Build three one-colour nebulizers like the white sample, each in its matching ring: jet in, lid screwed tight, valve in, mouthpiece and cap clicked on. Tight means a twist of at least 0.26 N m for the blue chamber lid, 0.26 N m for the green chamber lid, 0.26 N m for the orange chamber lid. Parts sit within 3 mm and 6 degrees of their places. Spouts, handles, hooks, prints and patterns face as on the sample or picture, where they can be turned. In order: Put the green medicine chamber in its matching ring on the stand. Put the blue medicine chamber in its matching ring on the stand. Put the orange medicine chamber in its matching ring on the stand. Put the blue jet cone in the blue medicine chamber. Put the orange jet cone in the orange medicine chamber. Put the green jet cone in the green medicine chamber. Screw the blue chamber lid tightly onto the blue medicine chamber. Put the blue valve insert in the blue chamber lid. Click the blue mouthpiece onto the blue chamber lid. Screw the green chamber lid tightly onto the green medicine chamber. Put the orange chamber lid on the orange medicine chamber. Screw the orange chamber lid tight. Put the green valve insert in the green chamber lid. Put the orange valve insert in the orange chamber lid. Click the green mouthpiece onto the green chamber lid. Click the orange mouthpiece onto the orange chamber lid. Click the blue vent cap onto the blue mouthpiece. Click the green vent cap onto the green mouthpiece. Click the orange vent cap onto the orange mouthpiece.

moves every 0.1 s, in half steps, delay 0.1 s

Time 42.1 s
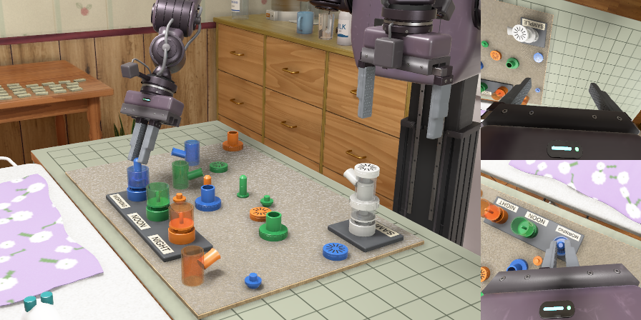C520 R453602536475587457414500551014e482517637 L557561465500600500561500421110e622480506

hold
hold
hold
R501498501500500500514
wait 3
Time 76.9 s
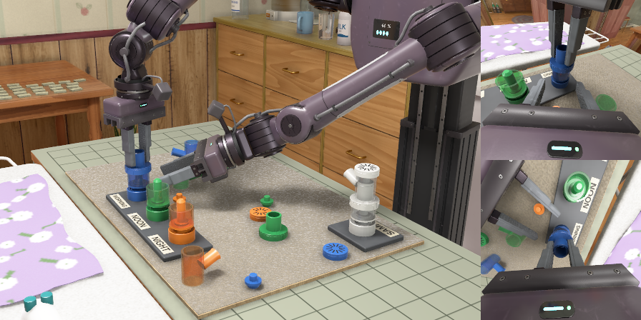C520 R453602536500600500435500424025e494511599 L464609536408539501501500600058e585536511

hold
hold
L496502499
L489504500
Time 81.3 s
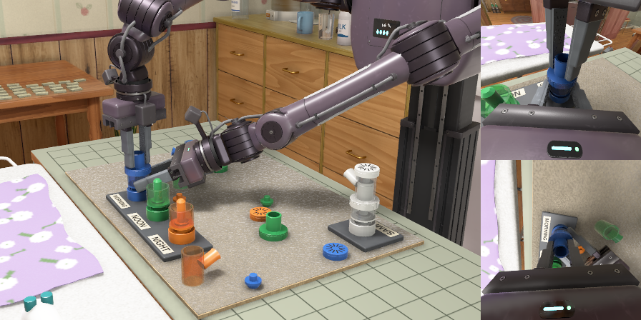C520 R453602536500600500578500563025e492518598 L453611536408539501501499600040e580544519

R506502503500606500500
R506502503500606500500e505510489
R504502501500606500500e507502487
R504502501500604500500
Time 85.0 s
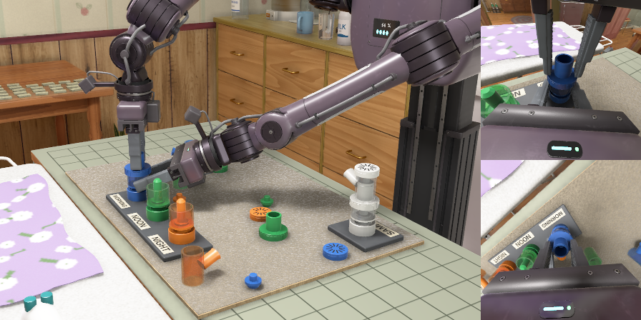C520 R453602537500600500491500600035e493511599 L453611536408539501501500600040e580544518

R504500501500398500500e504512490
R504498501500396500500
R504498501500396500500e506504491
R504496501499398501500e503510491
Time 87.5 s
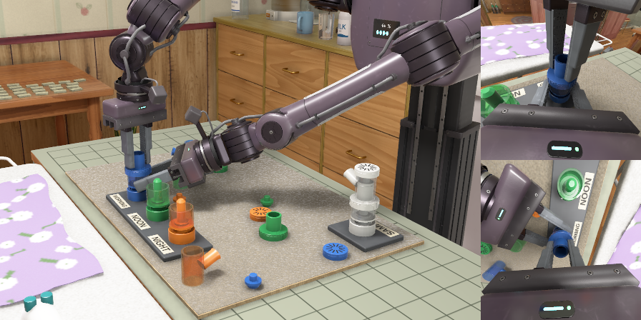C520 R453602536500600500423500436026e494512598 L453611536408539501501500600040e581544518

R504504501500606500500
R504504501499608501500
R504504501499608501500
R504504504500608500500e501518493
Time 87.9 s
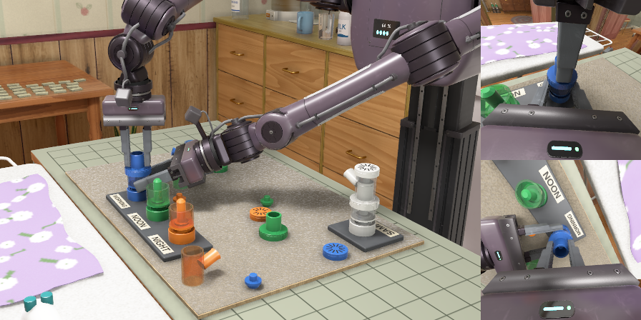C520 R453603536500600500400500505026e493516598 L453611536408539501501499600040e581544518

R504504504500608500500e503508494
R506504503500610500500e504504493
R506504503500610500500
R506504503500608500500e505508489
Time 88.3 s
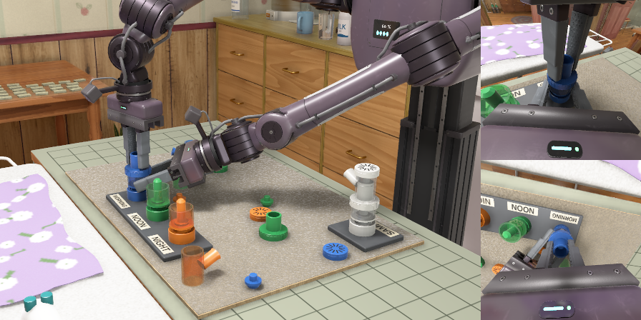C520 R453603536500600500435500576026e492517599 L453611536408539501501500600040e581544518

R506504503500608500500e507506487
R506504503500608500500e507506487
R506504503500608500500
R506502503500610500500e507508487
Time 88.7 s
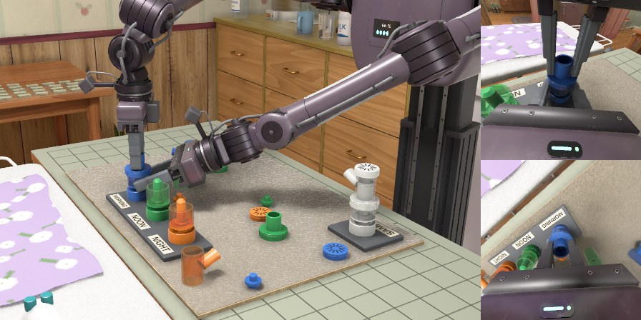C520 R453603536500600500511500599026e492517599 L453611536408539501501499600040e580544518

R506502503501610499500e508504486
R506502503500608500500e508506486
R506502503500608500500e507508487
R506502503500610500500e507506487
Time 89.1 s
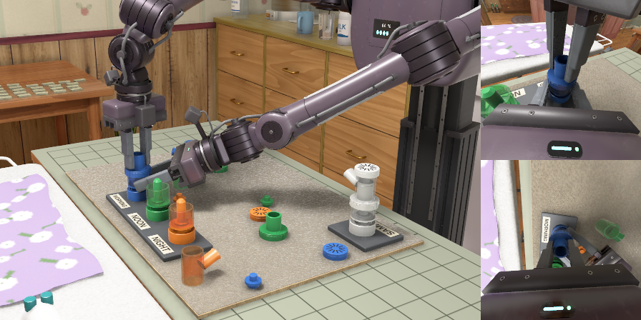C520 R453603536500600500580500560026e492517599 L453611536408539502502499600040e581544518

R506502503500610500500
R503502503500610500500e505510489
R504502504501612499500e508504486
R506502506500614500500e507508487
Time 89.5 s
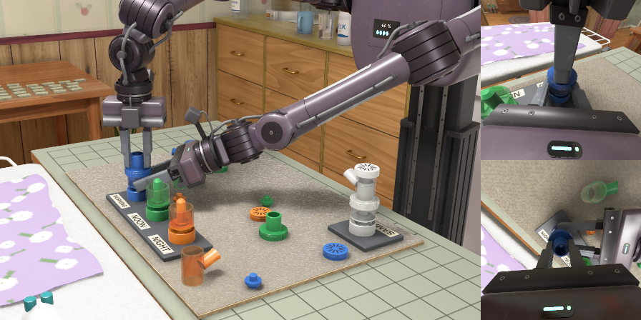C520 R453603536500600500599500485027e492518599 L453611536408539503504500600040e581544518

R506500503500612500500e505510489
R506500503499614499500e507510487
R506500503500612500500
R506500503500606500500
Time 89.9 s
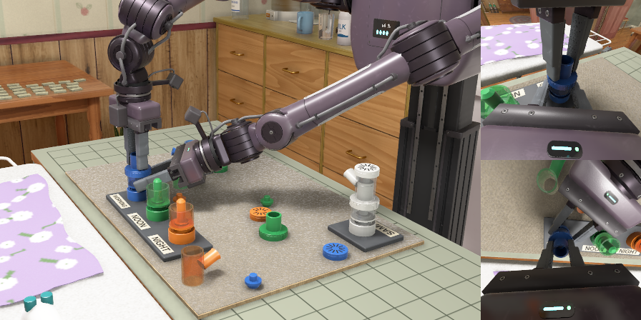C520 R453603536500600500556500417026e492518598 L453611536408539503503500600040e581544518

R506500503500586500500
R506500503500560500500
R506500503500534500500
hold
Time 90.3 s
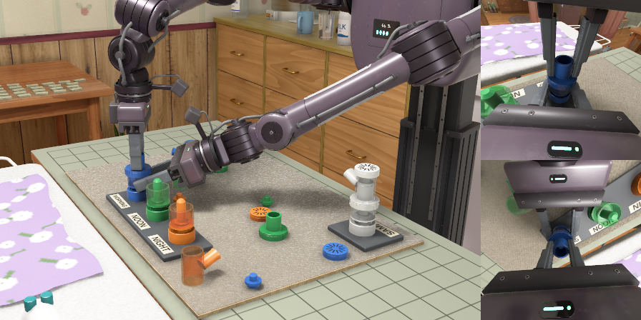C520 R453603536500600500498500400026e492521598 L453611536408539503503499600040e581544518

hold
R504500501500504500513 L503498500500496500517
hold
hold
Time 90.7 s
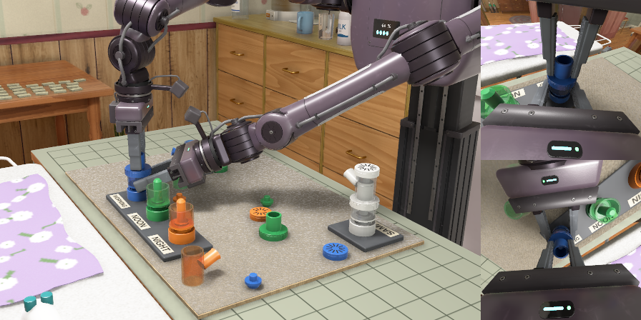C520 R453603536500600500494500400026e492521598 L453611536408539503503499600040e581544518

hold
hold
hold
R504496504 L506496500
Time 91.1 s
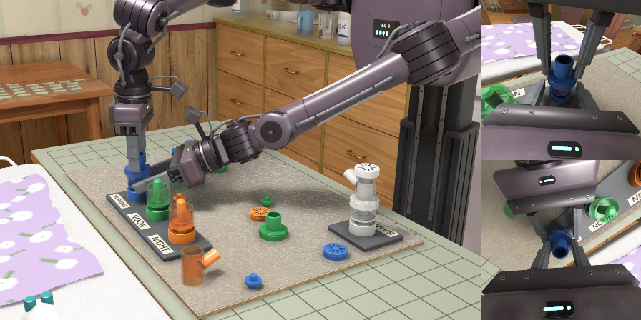C520 R453604536500600500492500400039e492521598 L453612536408539502501499600057e581544518

R504492504 L511496500
R506484503 L517494500
R506472503e507482493 L528492500
R506458503e510474490 L541488498
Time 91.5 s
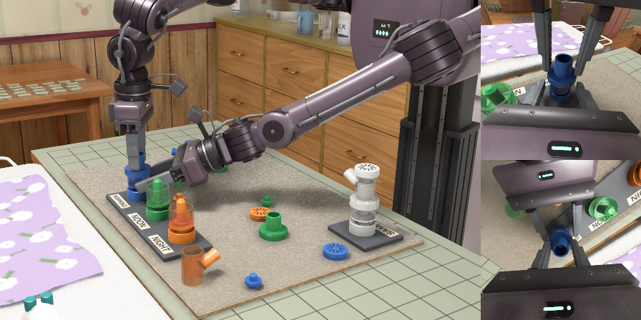C520 R453602536500600500492500400039e492521598 L454611536408539501501499600057e581543517

R507444501500496500500e513468490 L557484496499500499500
R511438494499488501489e515464487 L569478492499500496500
R515446487497474503500e515468487 L582472485500500492500
R522460480494460503500 L592468480500500489500
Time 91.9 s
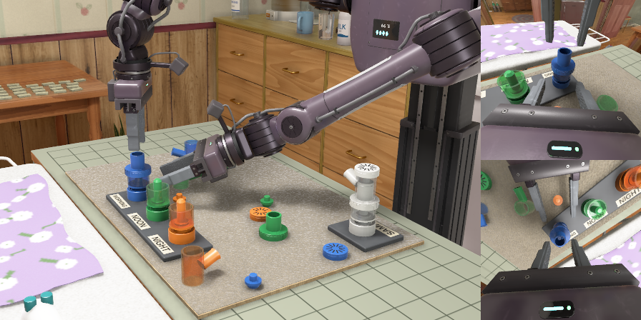C520 R454591535500600499496499400039e493512599 L466608535409541501501500600057e588537508

R529482470493442504500 L597464477500500486500
R532500461492428506500 L601462476501502484500
R535510458490422507500 L603460474501500484500
R536514457492422509500 L604462473498500484500e577444469
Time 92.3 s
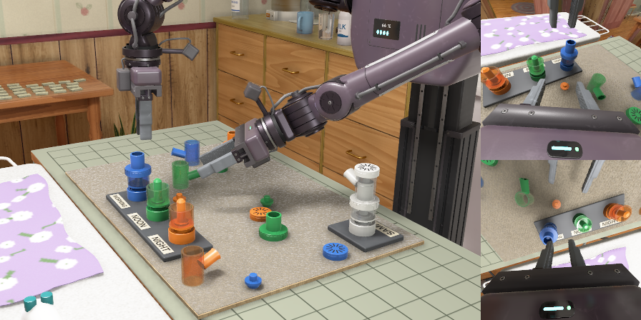C520 R459586529498600494538495408028e494508599 L486601530413549501501500600057e603525496

R535514456492420511500 L604462473498500484500e582442476
R536512454490420513500 L606464474501500484500e586446483
R535512456489422514500e510494487 L606462474501500484500e593454487
R535514456490422516500e512494484 L603462474500500483500
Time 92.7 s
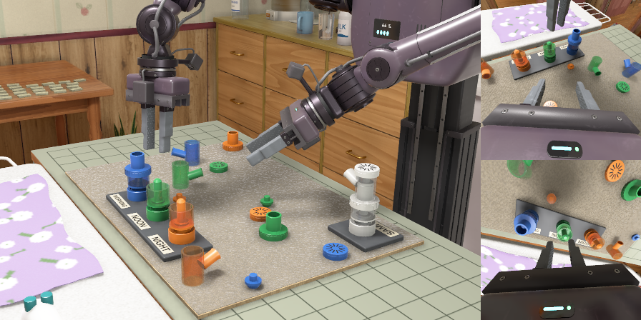C520 R466590518496599486584495446028e495507598 L509592525419559501501500600057e622512490

R535512456492424517500 L599464476500500483500e600484497
R533512457492426520500 L593470479501500484500e600502500
R533512457492428520500e508512483 L575482480500500489500e579502504
R532512458490428521500e507516482 L552490486500500492500
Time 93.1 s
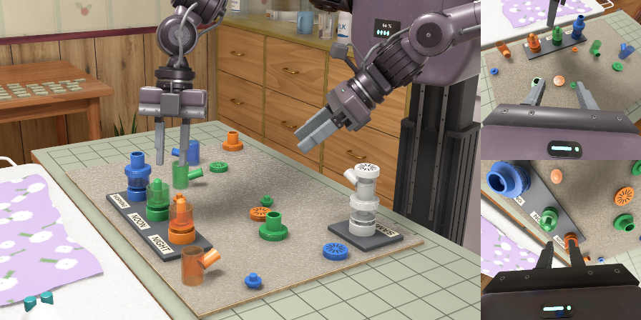C520 R473593508495597477600506502028e498505596 L531585519426567501501500600057e645508489

R532514458492428523500e508518480 L528498494500500494500
R529512459492430526500 L513504498
R529514459493430527500e514516477
R530512460495428528500e515516476
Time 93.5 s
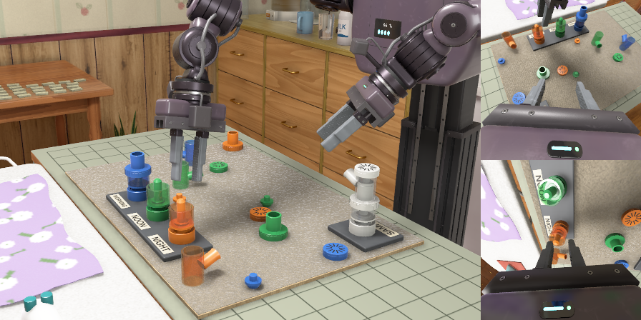C520 R480596498493594468582524552028e499507592 L538584517429570501501500600057e653508490

R532510461495428531500e514518477
R532510461493428533500e514516477
R532512461495428534500e515520476
R529510461495428537500e518520473
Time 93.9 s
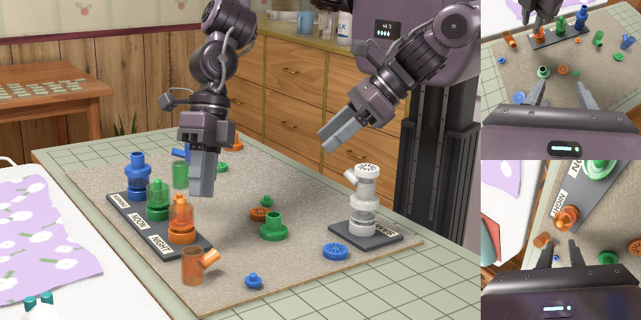C520 R487599488492591460535540585028e502510588 L538584517429570501501500600057e654508490

R529512461496428538500e518524476
R529510461496428538500e519524474
R528508463496432538500e518522478
R529510464496434541500e522522474
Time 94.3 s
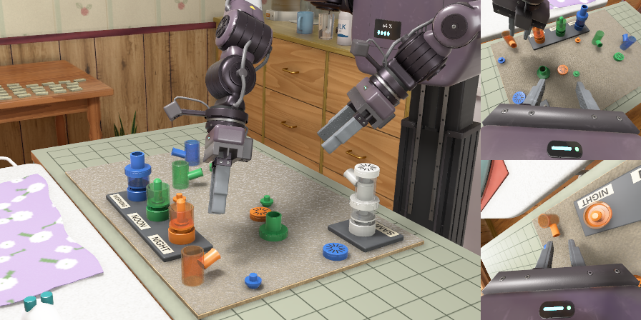C520 R493602479490587452474544586028e505514584 L538584517429570501501500600057e654508490

R529510464496436541500e524522476
R528510463498440540500e525526477
R528510463496444538500e526526476
R529510464495446537500e524528478
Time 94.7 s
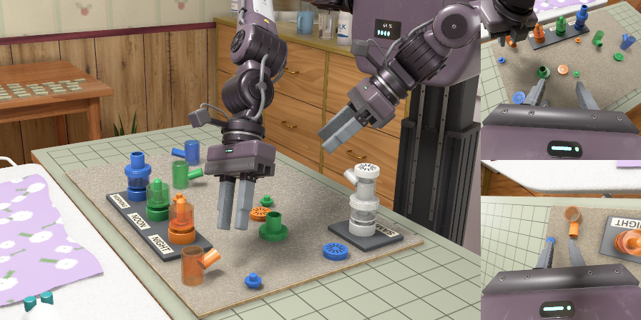C520 R500604470489583446426529561028e510518579 L538584517429570501501500600057e654508490

R526514467496452535500e525532480
R524514470495460531500e524534481
R519516477496470524500e518532484
R513514487497480517500e514534488
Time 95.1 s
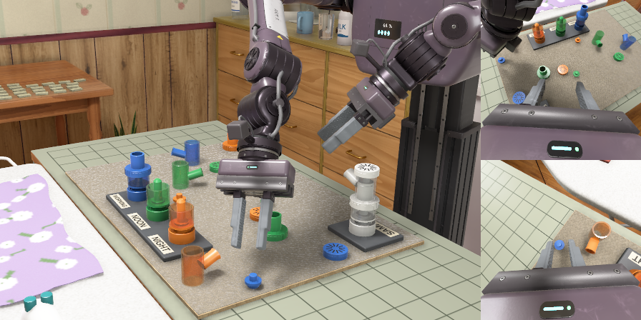C520 R505608462489579439404508528028e515523575 L538584517429570501501500600057e653508490

R508510494497490509500
R501508501497496503500
hold
R499498504500500500500
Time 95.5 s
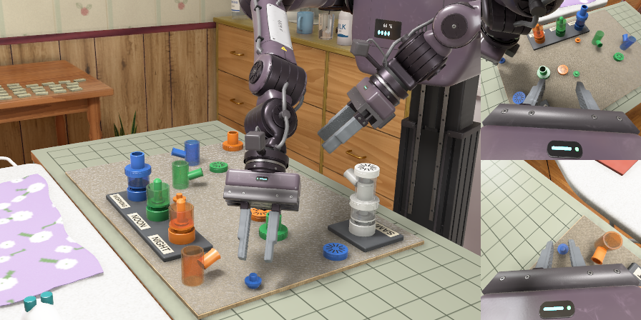C520 R507611459488577437402500518028e516527574 L538584517429570501501500600057e653508490

R500498503
hold
hold
hold
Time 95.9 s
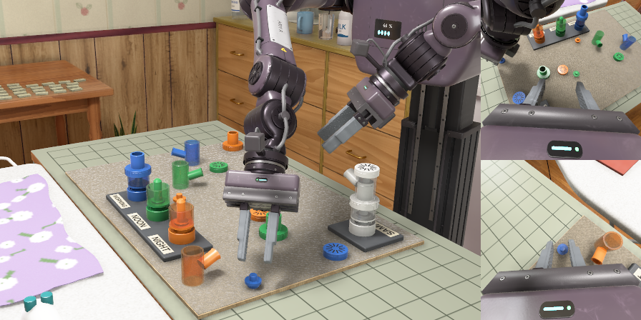C520 R507611459488577437402500518028e516528573 L538584517429570501501500600057e653508490

R499496507 L499500504
R496496507 L497500506
hold
L497498503
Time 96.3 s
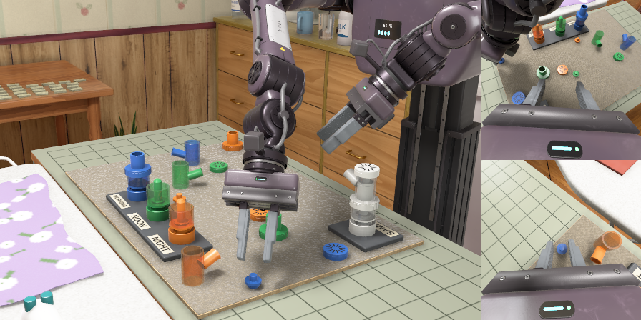C520 R507611459488577437402500518028e516527574 L538585517429570501501500600057e653508490

hold
L500498503
R501500504
R501506504
R500514506
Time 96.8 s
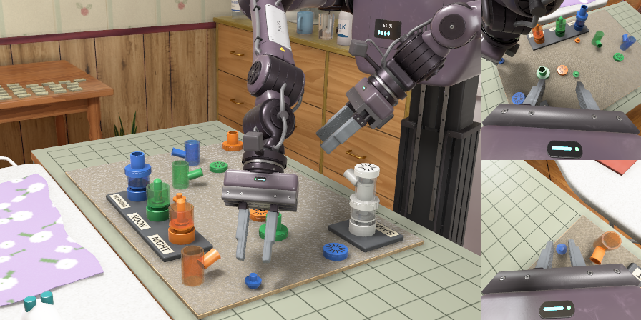C520 R507611459488577437402500518028e516527574 L538585517429570501501500600057e653508490

R500522506
R501524504e508534497
R500518503
R499510504
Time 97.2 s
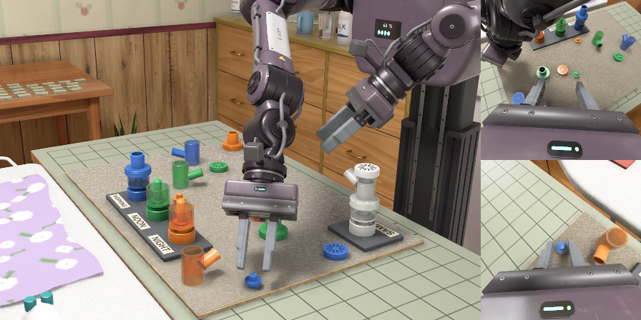C520 R507615459489577437402500518028e516531573 L538585517429570501501500600057e653508490

R501502504
hold
hold
R499496504500500500482
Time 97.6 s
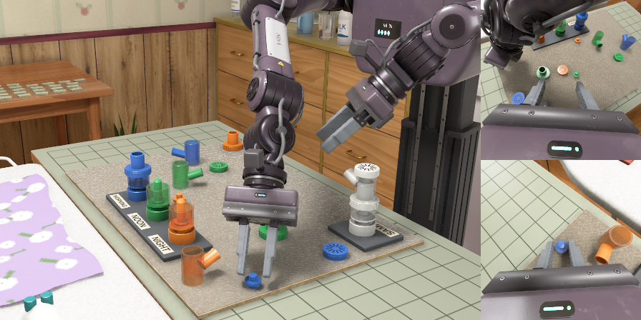C520 R507617460488577437402500518028e517533573 L538585517429570501501500600057e653508490

hold
hold
R501498504
R501498504499500501497
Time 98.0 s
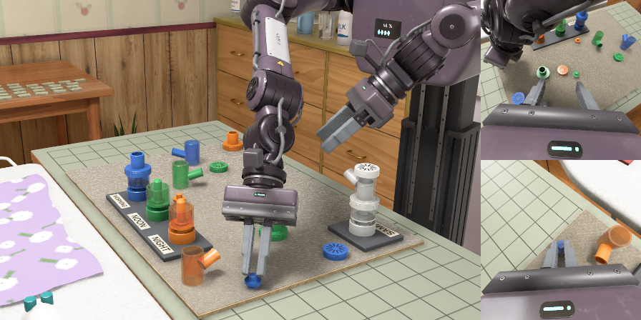C520 R507617460488577437402500518011e517533573 L538585517429570501501500600057e653508490

hold
hold
hold
R500490506
R500482506
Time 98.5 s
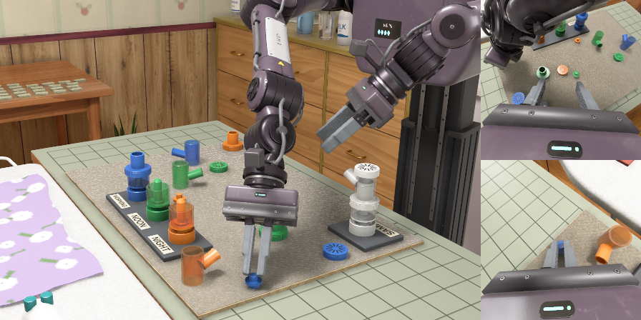C520 R507617460488577437402500518010e516533573 L538585517429570501501500600057e653508490

R493466510
R488454521
R471444541
R459444560
